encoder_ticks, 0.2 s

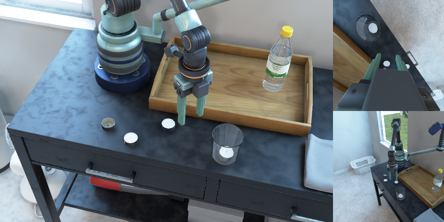R joints -47 11 117 51 0, 248 269 904, 1 1 -100, 73 -68 0, 44. Camera 946 378 1673, -66 -16 -73, -25 97 1
1510,2169,3384,2634,2051,44

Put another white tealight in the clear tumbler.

1578,2100,3475,2613,2051,47
